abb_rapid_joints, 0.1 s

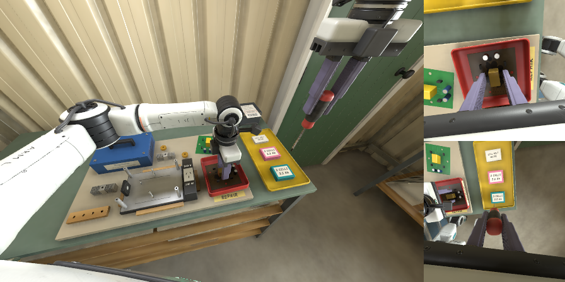R joints 118 35 -93 82 -69 107 -136, 485 -202 309, 0 0 -100, 8 -100 0, 29. L joints 81 14 -87 90 -99 90 8, 447 11 45, 0 0 -100, -92 -38 0, 39. Torso joints 375. Base. Head 8 45. Camera 151 11 497, 70 10 -71, 14 -99 0
T_ROB_R: MoveAbsJ [118.4,35.3,-92.8,81.6,-68.7,106.7,-135.9], vmax, fine, tool0;
T_ROB_R: g_MoveTo 28.6;
T_ROB_L: MoveAbsJ [81.1,14.0,-87.1,89.6,-98.5,90.4,7.8], vmax, fine, tool0;
T_ROB_L: g_MoveTo 39.2;
Set_torso [375.5];
Set_base [0.0,0.0,0.0];
Set_head [7.9,45.1];

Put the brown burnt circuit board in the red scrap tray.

T_ROB_R: g_MoveTo 0.0;
T_ROB_L: MoveAbsJ [81.8,14.1,-86.6,89.7,-97.8,91.1,7.3], vmax, fine, tool0;
